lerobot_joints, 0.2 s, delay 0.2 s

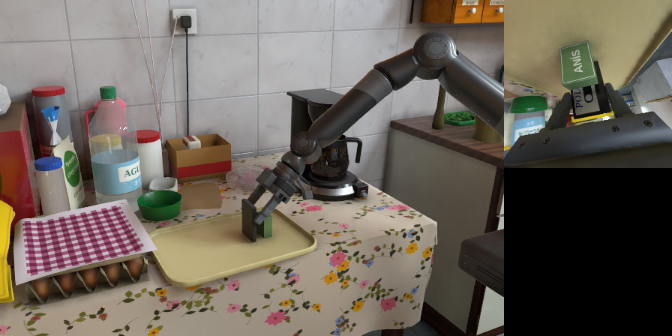R joints -28 51 39 92 13 10 -59, 405 667 75, -4 71 -71, -100 -6 -1, 63. Camera -602 1100 605, 86 -37 -34, -40 -92 0
{"j1.pos": -28.4, "j2.pos": 50.7, "j3.pos": 38.6, "j4.pos": 92.4, "j5.pos": 12.7, "j6.pos": 10.0, "j7.pos": -59.3, "grip.pos": 57}

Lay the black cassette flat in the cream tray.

{"j1.pos": -36.7, "j2.pos": 45.3, "j3.pos": 30.1, "j4.pos": 93.7, "j5.pos": 8.2, "j6.pos": 5.5, "j7.pos": -60.1, "grip.pos": 55}
